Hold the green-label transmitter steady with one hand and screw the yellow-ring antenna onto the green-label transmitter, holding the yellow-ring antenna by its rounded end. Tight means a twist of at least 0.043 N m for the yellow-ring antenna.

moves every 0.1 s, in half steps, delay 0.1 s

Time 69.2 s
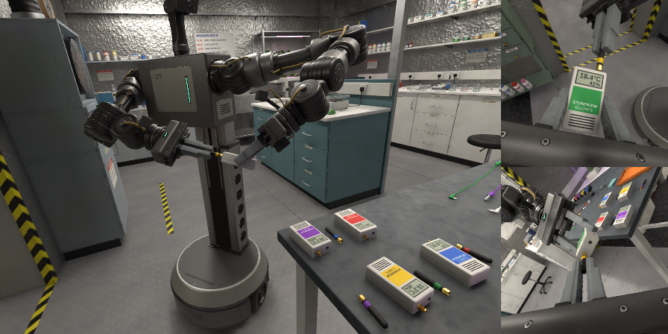C521 R473546395594527481469556423008e372537458 L490550388420559488510533594044e575487452

R498500501529508494500
R498500501523506496500
R498500501520506496500e498502501
hold
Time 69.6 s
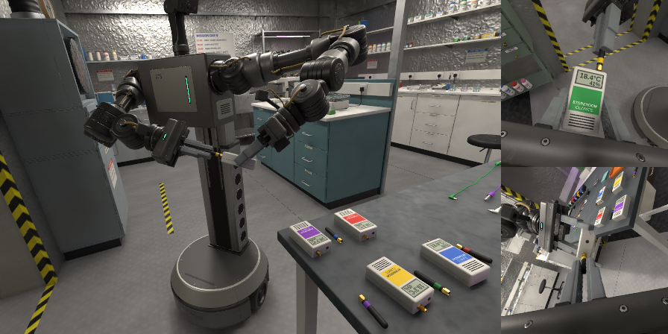C521 R473546395594527481467570436008e372537458 L490550388420559488510533594044e575487451

R498500501506502498500
hold
hold
hold
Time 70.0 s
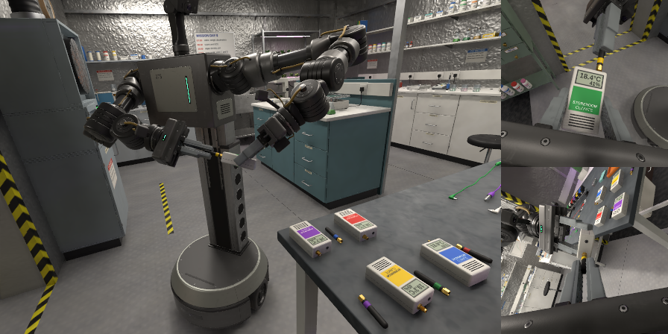C521 R473546395594526480467572439008e372537458 L490551388420559488510533594044e575487451

R500500500500500500513
hold
hold
R498498501
hold
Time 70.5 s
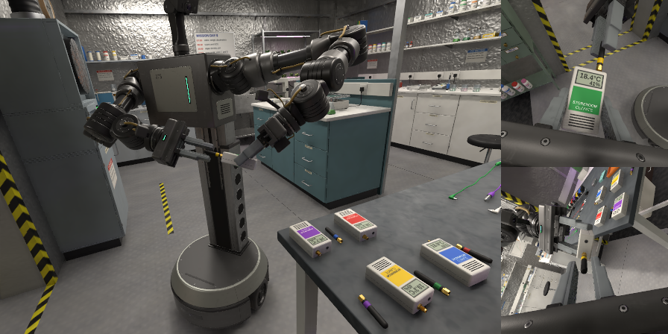C521 R473546395594526480467572439021e372537458 L490551388420559488510533594044e575487452

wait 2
R489496502500500500503
R475492505500500500511
R454478511 L507500499500498500500
R441462514500500500516 L519502497500494500500
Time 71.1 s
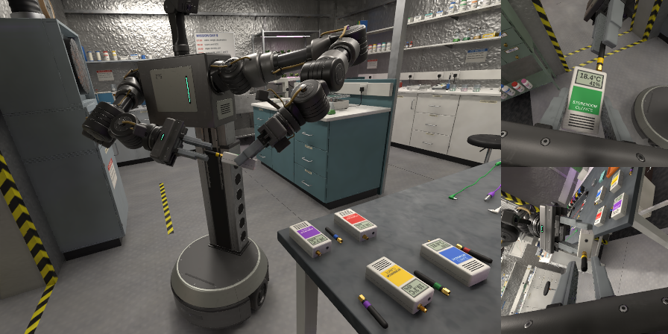C521 R471545395594527480467572439025e370538458 L490551388420559488510533594044e575487452

R434440515 L533506493503486500500
R438426514500500500507 L545508491504480502500
R445418513 L554510486507470502500
R454422511 L561510482508462503500
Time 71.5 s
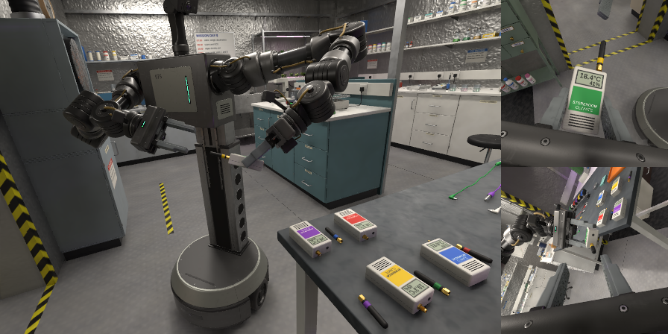C521 R460535398594527480467572440048e360536459 L495552387421559483503531595044e575485454

R467440507 L561508482510458502500
R478460505 L561508482510458502500
R490480503 L562508483510458502500
R496492501500498500503 L562510483510458505500
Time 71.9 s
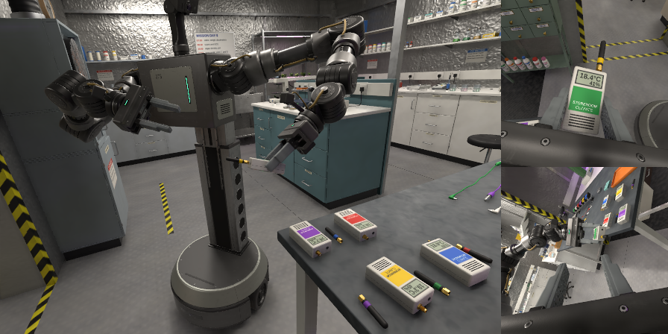C521 R453523399594527480467572439048e354531458 L507553383427559466477525594044e577481461

L562510483510458505500
R500500500 L562510483510458502500
L562510483510458502500
L562510486510458502500
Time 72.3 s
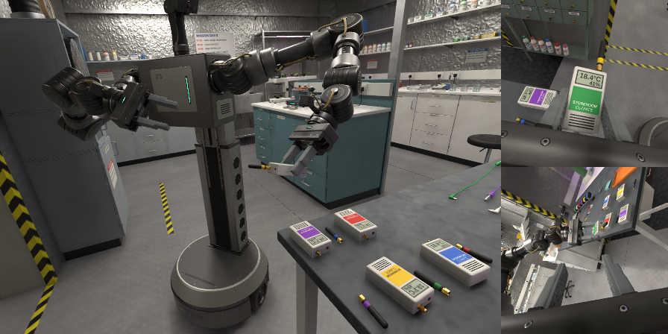C521 R452522399594527481467572439051e354530457 L519556380437560451451518585044e578478466

L564508485510456502500
L565508486510456502500
L565510486510458502500
L563510488508458503500
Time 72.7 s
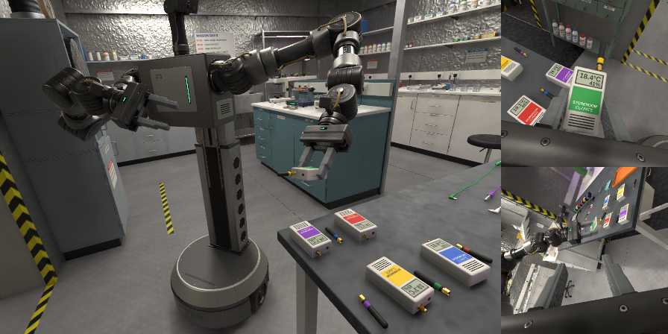C521 R452522399594527481467572439051e354530458 L532557377452563439429512569044e578477470

L563510488510458502500
L563510488510458502500
L565510486510458502500
L565510489510456502500
